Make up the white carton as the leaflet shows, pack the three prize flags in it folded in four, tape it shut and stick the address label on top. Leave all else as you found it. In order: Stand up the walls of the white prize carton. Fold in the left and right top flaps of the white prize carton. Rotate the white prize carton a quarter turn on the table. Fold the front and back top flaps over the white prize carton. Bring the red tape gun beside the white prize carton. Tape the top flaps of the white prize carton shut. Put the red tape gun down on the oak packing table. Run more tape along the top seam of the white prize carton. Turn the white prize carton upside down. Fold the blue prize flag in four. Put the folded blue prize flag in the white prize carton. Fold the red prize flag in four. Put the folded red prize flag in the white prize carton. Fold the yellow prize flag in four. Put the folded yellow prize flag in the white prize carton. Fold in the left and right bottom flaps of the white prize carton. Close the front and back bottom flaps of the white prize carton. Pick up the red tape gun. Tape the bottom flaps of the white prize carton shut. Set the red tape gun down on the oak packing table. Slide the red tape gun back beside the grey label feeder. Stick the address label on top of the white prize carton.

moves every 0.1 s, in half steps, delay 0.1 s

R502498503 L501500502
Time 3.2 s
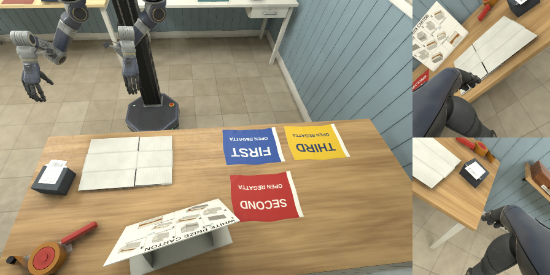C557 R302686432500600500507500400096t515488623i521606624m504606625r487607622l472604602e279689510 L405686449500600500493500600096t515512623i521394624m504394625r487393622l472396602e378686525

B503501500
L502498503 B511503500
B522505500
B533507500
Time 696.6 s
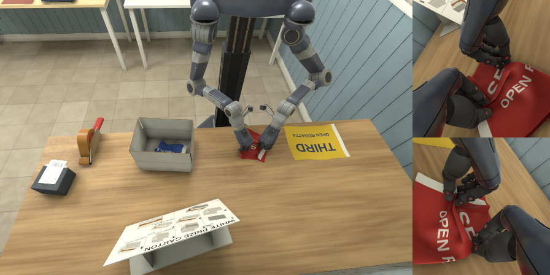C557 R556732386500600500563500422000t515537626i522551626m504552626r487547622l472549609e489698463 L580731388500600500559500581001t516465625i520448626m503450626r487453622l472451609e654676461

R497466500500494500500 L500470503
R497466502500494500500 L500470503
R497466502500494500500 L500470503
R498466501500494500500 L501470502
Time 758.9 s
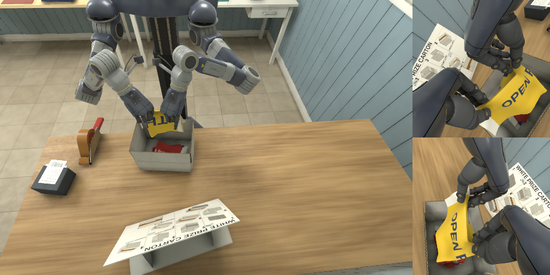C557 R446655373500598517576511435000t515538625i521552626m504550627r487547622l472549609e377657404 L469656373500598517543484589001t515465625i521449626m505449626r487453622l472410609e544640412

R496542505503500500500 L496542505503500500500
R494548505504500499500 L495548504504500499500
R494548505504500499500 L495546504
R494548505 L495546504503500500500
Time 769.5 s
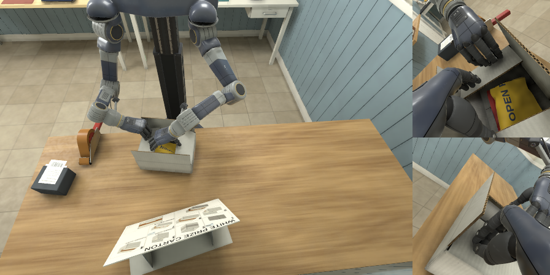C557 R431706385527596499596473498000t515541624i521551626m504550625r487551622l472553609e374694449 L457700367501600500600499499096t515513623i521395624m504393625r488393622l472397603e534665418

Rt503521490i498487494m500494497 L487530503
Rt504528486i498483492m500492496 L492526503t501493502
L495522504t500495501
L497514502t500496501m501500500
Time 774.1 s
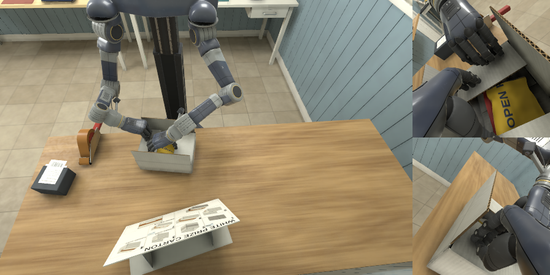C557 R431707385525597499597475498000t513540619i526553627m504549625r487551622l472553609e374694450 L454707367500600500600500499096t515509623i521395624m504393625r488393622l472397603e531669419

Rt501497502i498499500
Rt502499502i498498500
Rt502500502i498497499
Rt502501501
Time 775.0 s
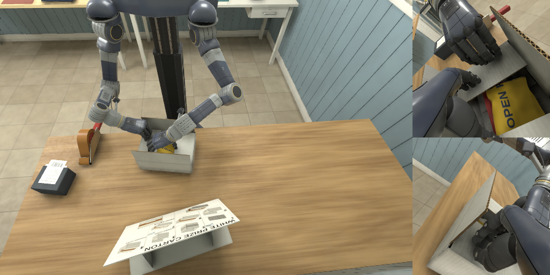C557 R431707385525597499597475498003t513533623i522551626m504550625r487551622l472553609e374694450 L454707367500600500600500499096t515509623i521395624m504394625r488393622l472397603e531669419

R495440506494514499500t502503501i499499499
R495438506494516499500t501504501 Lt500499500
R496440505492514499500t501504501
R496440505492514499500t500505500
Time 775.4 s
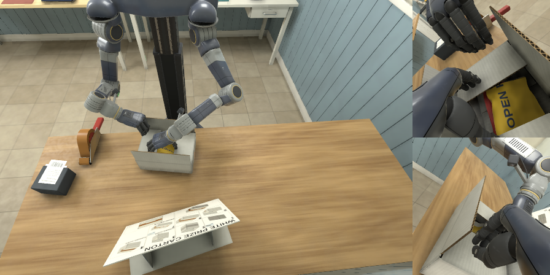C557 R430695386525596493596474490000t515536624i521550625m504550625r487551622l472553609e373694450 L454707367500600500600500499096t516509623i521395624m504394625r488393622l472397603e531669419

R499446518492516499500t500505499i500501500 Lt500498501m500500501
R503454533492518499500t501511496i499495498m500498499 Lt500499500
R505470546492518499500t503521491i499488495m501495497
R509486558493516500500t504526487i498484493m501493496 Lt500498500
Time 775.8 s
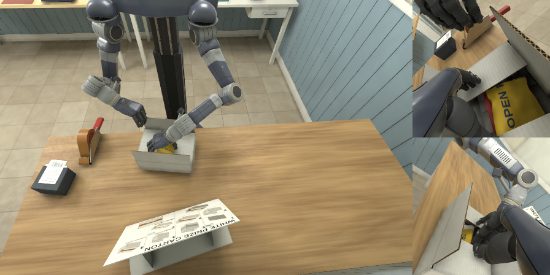C557 R430683389524595483594472480000t515541624i521551625m504550625r487551622l472553609e374695451 L454707367500600500600500499096t515509623i521395624m504394626r488393622l472397603e531669419

R510494563493514500500t502516493i499489496m500496498 Lt501498501
R510496563492514499500t501506498i497495498m500498500
R510506560493514500500t500496501i496501500m500500501
R512520552493514500500 Lm500500499
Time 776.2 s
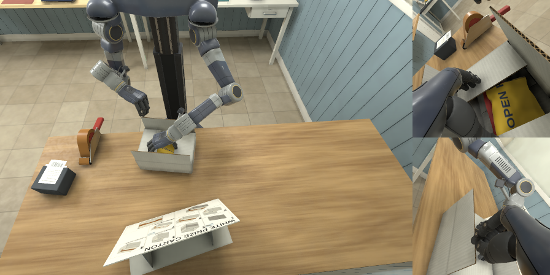C557 R432681402522594474591470471000t514546622i523549625m504550625r487551622l472553609e385699467 L454707367500600500600500499096t515509623i521395624m504394626r488393622l472397603e531669419

R509536536i500499500
R507550520
R507560510e562470571
R506560508e546470560 Lt501499500
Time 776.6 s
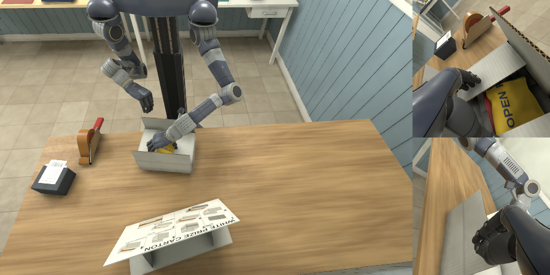C557 R435689409520593470589469466000t514543623i522551626m504550625r487551622l472553609e404696490 L454707367500600500600500499096t515509623i521395624m504393625r488393622l472397603e531669419

R503540508e518482537
hold
Lm500501501
hold
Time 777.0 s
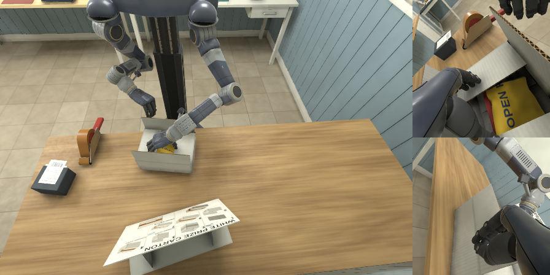C557 R436698410520593470589470466000t514543623i522551626m504550625r487551622l472553609e410691499 L454707367500600500600500499096t516509623i521395624m504393625r488393622l472397603e531669419

hold
R498494491
R497486477 Lm500501501
R496482465t500499500
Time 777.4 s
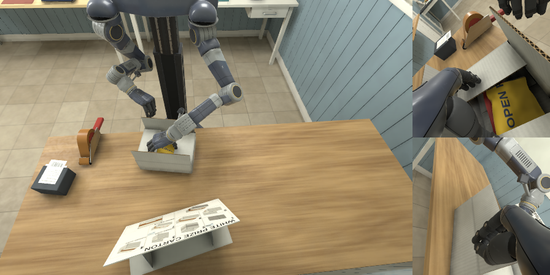C557 R436697410520593470589470466000t514543623i522551626m504550625r487551622l472553609e409692497 L454707367500600500600500499096t516509623i521395624m504393625r488393622l472397603e531669419

R496484462503500500500
R496488458504500499500
R498494454
R499500453503500500500
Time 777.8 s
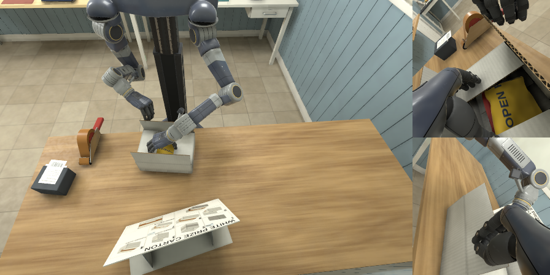C557 R435694400520594472589471465000t514542623i522550626m504549625r487551622l475551608e395699479 L454707367500600500600500499096t515508623i521395624m503393626r488393622l472397603e531669419

R499508456504498499500
R498516458 Lm501502500
R498520461503500500500
R497524467504500499500
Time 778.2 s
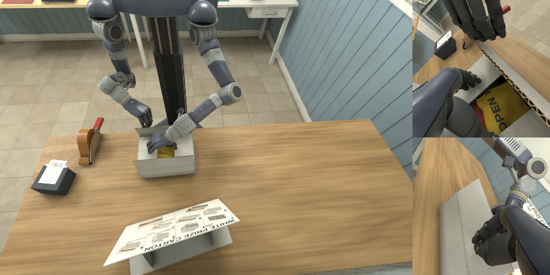C557 R434695391521594474589471465000t514542623i522550626m504549625r487551622l475551608e388699471 L454707367500600500600500499096t515508623i521395624m503393626r488393622l472397603e531669419

R498530471504498499500 Lm501501500
R499530476504498499500l498502501 Lt502500500
R500528480 Lm502501500
R500524487504500499500
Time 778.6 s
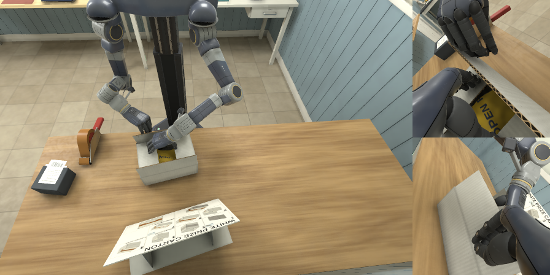C557 R434701384521595477589472465000t514542623i522550626m504549625r487551622l475551609e385699466 L454707367500600500600500499096t515508623i521395624m504394625r488393622l472397603e531669419

R500522493
R499516496503498500500 Lm501500500
R500510497
R502506499t501500500 Lm500500501
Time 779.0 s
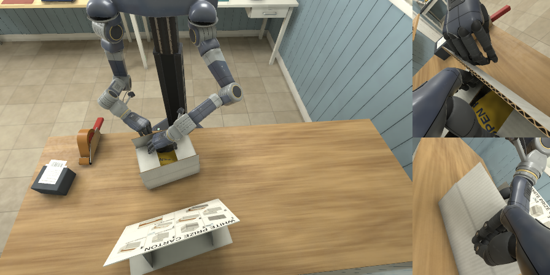C557 R434706382522595479589472465000t514542623i522550626m504549625r487551622l475552609e384699466 L454707367500600500600500499096t515509623i521395624m505394625r488393622l472397603e531669419

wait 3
Lt502499500
hold
Lm500499500
hold
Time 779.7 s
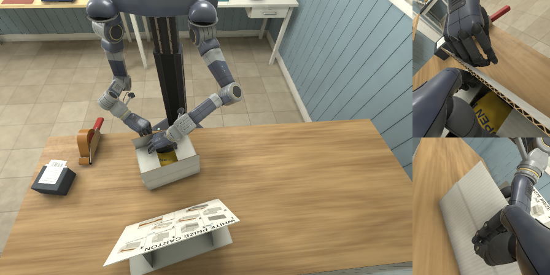C557 R434706382521595479589472465000t514542623i522550626m504549625r487551622l475552609e384699466 L454707367500600500600500499096t516509623i521395624m504394626r488393622l472397603e531669419

hold
hold
hold
hold
Lm500499499
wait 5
Lm500499501
hold
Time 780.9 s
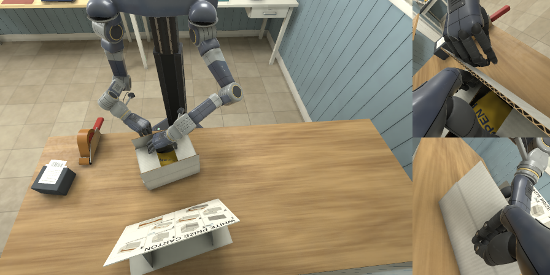C557 R434706382521595479589472465000t514542623i522550626m504549625r487551622l474552609e384699466 L454707367500600500600500499096t516509623i521395624m504394625r488393622l472397603e531669419

hold
hold
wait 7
R484472509506506501500 Lt501499500m500499499
R471444515510512500500t500498500i500502500m500502500r500502500l498502500
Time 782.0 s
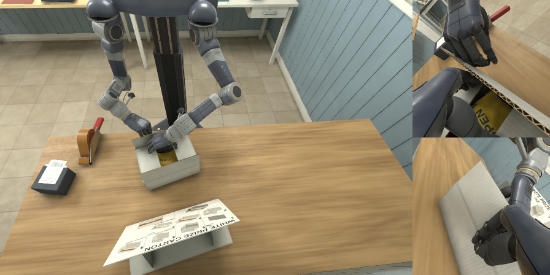C557 R434706382521596480589472464000t514542623i522550626m504549625r487551622l474552609e384699465 L454707367500600500600500499096t516509623i521395624m504394626r488393622l472397603e531669419

R466432508513518500500t500493501i501508501m500508501r500507500l498506500
R468430497514524499500m500508500r500506500l499506500e458488449
R474434482514526499500t500490501i500511500m500511500r500508500l500507500
R479442466514526499500t500496501i499505500m500505500r500504500l500505500 Lm500500501
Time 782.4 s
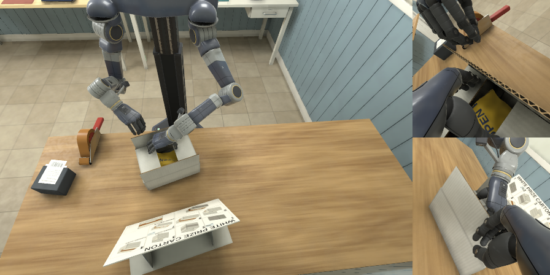C557 R426691382519597485582476448006t514536624i523558626m504557625r487557622l472558609e379697459 L454707367500600500600500499096t516509622i521395624m504393624r488393622l472397603e531669419

R490456447514524499500t501493500i499508499m500508500r500508500l500508500
R497468434514522499500t501496500i499503500m500503500r500505500
R501472429512522499500t501493500i499506499m500507500r500508500l500508500
R501474429512522499500t500497501i499503500m500503500r500504500l500504500
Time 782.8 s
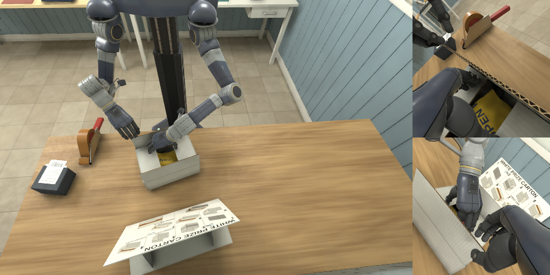C557 R424682370517598493571483432021t515529624i522565626m504564625r487565622l472567609e371690441 L454707367500600500600500499096t516509622i521395624m504393625r488393622l472397603e531669419

R507478430512520499500t500496501i500504500m500505500r500504500l500505500 Lm499500500
R515484428510520500500t500498500
R528492431509518498500i500502500
R537498436507518500500
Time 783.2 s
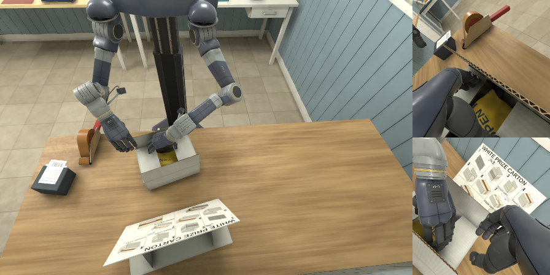C557 R427678353517598500559489420030t515524625i521569626m504570625r487570622l473572609e370681426 L454707367500600500600500498096t516509622i521395624m504394625r488393622l472397603e531669419

R541502438507516500500
R543502437507516500500 Lt500499500
R543504437507516500500
R542506440507516500500 Lt500499501
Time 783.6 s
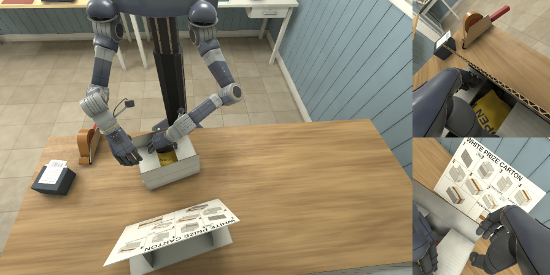C557 R436678339518598505549495413031t515524624i521570626m504570625r487570622l473573609e377672415 L454707367500600500600500498096t516509622i521395624m504394625r488393622l472397603e531669419

R539518445507516500500
R530534454504514499500
R518556474e514500499
R505566494500502500500
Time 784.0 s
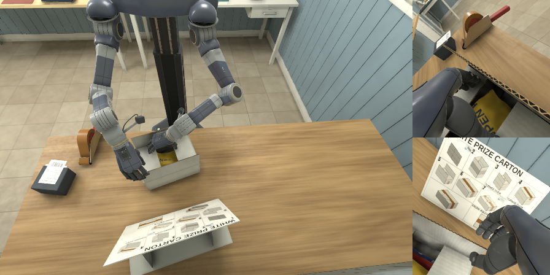C557 R444683328519598508539500408031t515524624i521570626m504570625r487570622l473573609e385665408 L454707367500600500600500498096t516509623i521395624m504393625r488393622l472397603e531669419

R497546502 Lm500500501
hold
hold
hold
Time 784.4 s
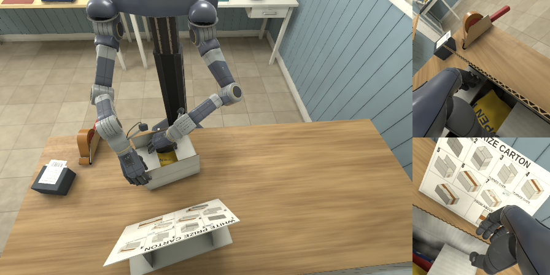C557 R444691327519598508539500408031t515524624i521570626m504570625r487570622l473573609e385668409 L454707367500600500600500499096t515509623i521395624m504394626r488393622l472397603e531669419

hold
hold
Lm500500499
hold
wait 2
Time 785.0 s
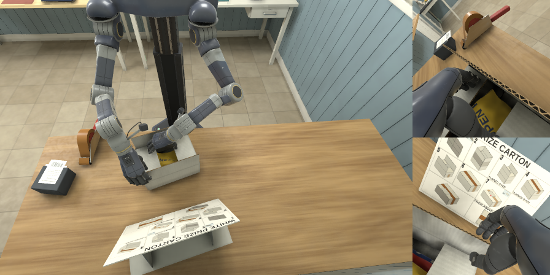C557 R444691327519598508539500408031t515524624i521570626m504570625r487570622l473573609e385668410 L454707367500600500600500499096t515509623i521395624m504394625r488393622l472397603e531669419

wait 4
Rt500505500i500494500m500495500r500494500l500495500 Lm501500501
hold
Rt500505500i500494500m500495500r500494500l500495500
Rt500504500i500494500m500495500r500494500l500495500
Rt500504500i500494500m500495500r500494500l500495500
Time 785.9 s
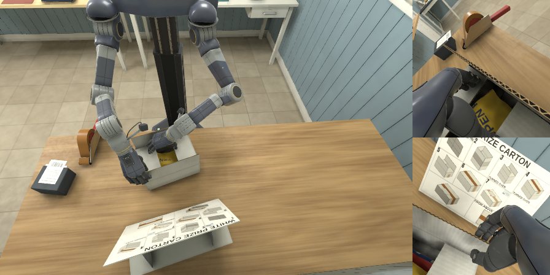C557 R444691327519598508539500408020t515529624i521564626m504565626r487563622l473567609e385668410 L454707367500600500600500499096t516509623i521395624m504394626r488393622l472397603e531669419

Rt500504500i500494500m500494500r500494500l500495500
Rt500504500i500494500m500494500r500494500l500495500
Rt500504500i500494500m500494500r500494500l500495500
Rt500504500i500493499m500494499r500494500l500495500
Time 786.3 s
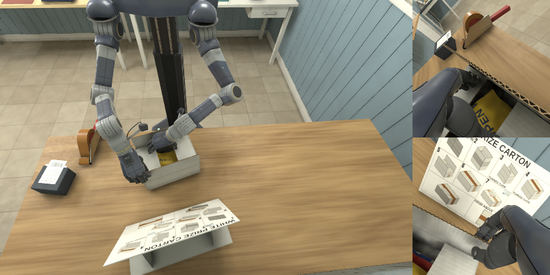C557 R444691327519598508539500408008t515534624i521556626m504557626r487556622l473561609e385668410 L454707367500600500600500499096t516509623i521395624m504394626r488393622l472397603e531669419

R500500503t500504500i500499499m500494499r500500499l500495500 Lm499500500
Rt500505500m500496500l500495500
Rt501507498i500495499m500499500r500498499l500493500
Rt502520491i499487495m500495496r501498499
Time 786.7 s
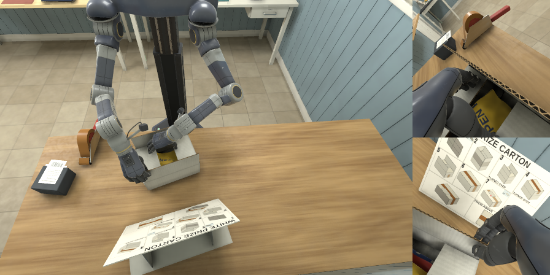C557 R444691327519598508539500408001t515537625i521554625m504553626r487555621l473554609e385668410 L454707367500600500600500499096t515509623i521395624m504394625r488393622l472397603e531669419

Rt504532483i498480491m501491494r501496498 Lt501499500
Rt505535480i498479489m501489493r501495498
Ri498479490m501489495r500497499l500499500
Rt505534481
Rr501496498
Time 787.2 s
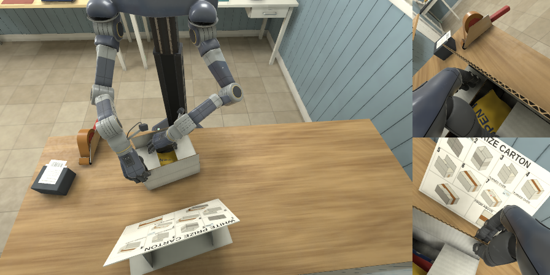C557 R444691327519598508539500408000t515540623i520552625m505553625r487553621l473549609e385668410 L454707367500600500600500498096t516509623i521395624m504393625r488393622l472397603e531669419

Ri499478489m500489494
hold
Lm500500499
R500502503
R500506503
R498510504 Lm500501501
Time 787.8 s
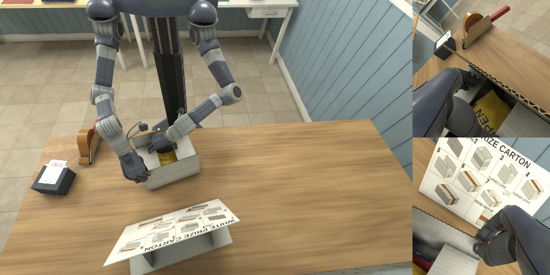C557 R444691327520598508539500408000t515540623i520552626m505553625r488553621l473549609e385668410 L454707367500600500600500498096t516509623i521395624m504393624r488393622l472397603e531669419

R498512504
R500516503
R500518503
R498500501500500500500r500497499 L500500500500500500500
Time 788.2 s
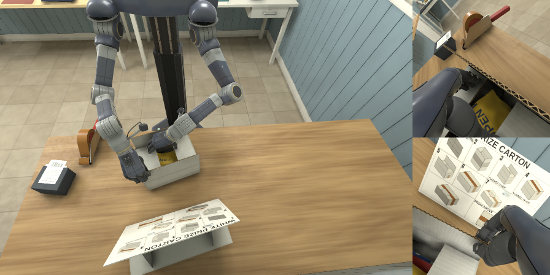C557 R444692327520598507539499408000t515540623i520552625m505552625r488553621l473549609e385668410 L454707367500600500600500499096t515509623i521395624m504393625r488393622l472397603e531669419

R500500503501500502500 Lm501501501
hold
hold
hold
hold
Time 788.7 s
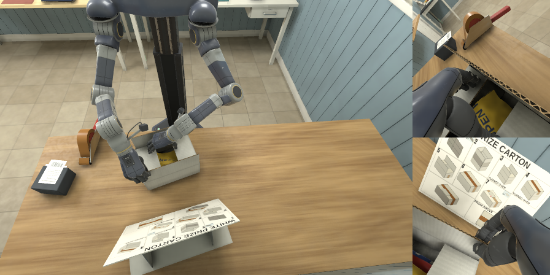C557 R444691327520598508539499408000t515540623i520552626m505553625r488553621l473549609e385668410 L454707367499600500600501499096t516509623i521395624m505394626r488393622l472397603e531669419

R497504510497502500500 Lt499498501
R495506514492504496500 Lm499500500
R493508518485504494500 Lt499498500
R493508520482504493500 L500502503m499500499
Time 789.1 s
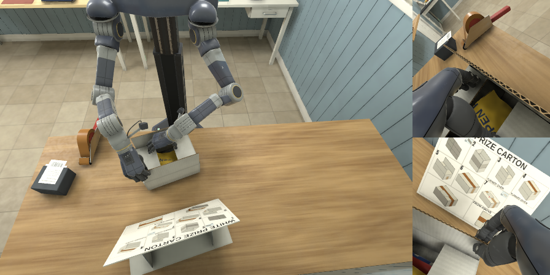C557 R444692328522598502538494408000t515540623i520552625m505553625r488553621l473549609e384671412 L454707367499600500600501499096t516509623i521395624m504394626r488393622l472397603e531669419

R493510523481506492500 Lt499500499
R493512523477506490500t505533482
R492512526477506490500
R491514527478506491500
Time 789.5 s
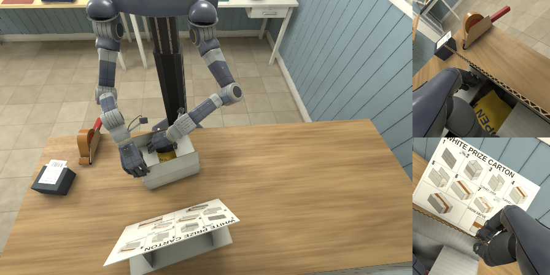C557 R443692331528595484533475409000t515540623i520552626m505553625r487554621l473549609e381680422 L454707367499600500600501499096t516509622i521395624m504393625r488393622l472397603e531669419

R492516526481504492500
R493518523485504494500 Lm499501501
R497514515492504496500
R499512508
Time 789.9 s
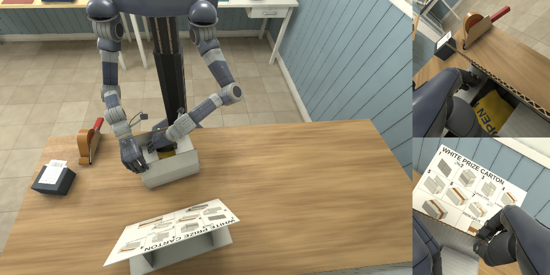C557 R441693335533589470528460413000t515541623i520552626m505553625r487555622l473549609e380689434 L454707367499600500600501499096t516509622i521395624m504393625r488393622l472397603e531669419

Lm500501501
hold
Rt506532483i498477489r501494497
hold
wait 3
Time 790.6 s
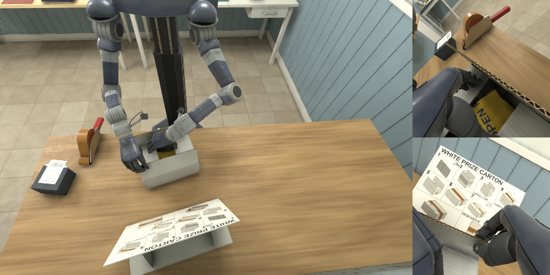C557 R441693335533589469527460413000t515540623i521552626m505553625r488555621l473549609e381690436 L454707367499600500600501498096t516509622i521395624m504394625r488393622l472397603e531669419

Lm499501500
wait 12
Rt506531484i497477488
hold
Lt498499500
hold
hold
hold
hold
hold
hold
hold
hold
hold
Lt499499501
R501510504503502500500 Lm500502500
R498512504503506500500
R497516510500506500500
R495518514496504498500 Lm500501500
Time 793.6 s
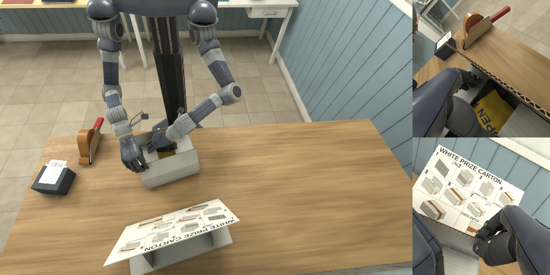C557 R441693335533589468525459412000t515540623i521551626m505553625r488555621l473549609e381690436 L454707367499600500600501499096t515509623i521395624m504394625r488393622l472397603e531669419

R493522518493502498500
R493522518494502499500
R493522518 Lt500499500
R494522515503502500500t505524489i498483491m500491495r500496498
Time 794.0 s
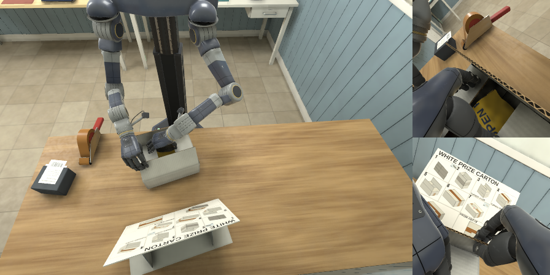C557 R440695338534586463523454415000t515540624i521551626m505553625r488555621l473549609e382693442 L454707367499600500600501499096t515508623i521395624m504393625r488393622l472397603e531669419

R498514507t502509497i499494498m500497499r500498499 Lt500501500
R500508503507500502500t500500499i500501500m500501500r500501500l500501500 Lt500504500
R500508503511498504500t500499499i500503500m500502500r500502500l500503500 Lm499502501
R498510507514498505500t500501500i500501500m500501500r500501500l500501500
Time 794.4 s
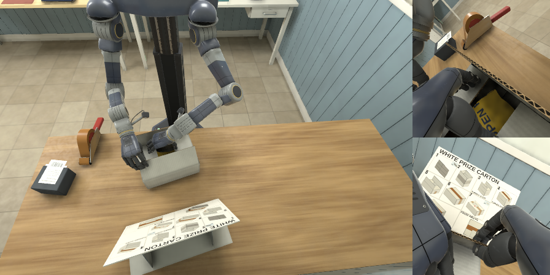C557 R439695339533587465524456413002t515537624i521553626m505555625r487556622l473550609e382693444 L454707367499600500600501499096t515511623i521395624m504393625r488393622l472397603e531669419

R497512510516498505500t500499500i500501500m500501500r500501500l500502500
R497512510518498507500t500495500i500506499m500504499r500505500l500507500
R497512510519496508500t500488500i500515499m500510499r500512500l499517500
R496512511519496508500t500496501i499508499m499505500r500506500l500510500
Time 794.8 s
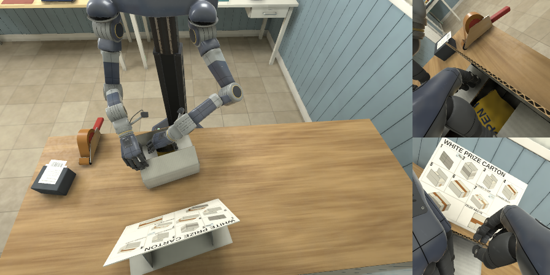C557 R439697341530592475527467410010t515535623i522559626m505561625r487562622l473555609e381692439 L454707367499600500600501498096t515512623i521395624m504394625r488393622l472397603e531669419

R496512511518496507500t500492501i499513499m499510500r501509499l500510500
R496514511519496505500t500494500i499506499m499507499r501508499l500509500
R495514514520496507500t500494500i500503500m499506498r501507499
R495514514519496508500i500498501m499501499l500504500
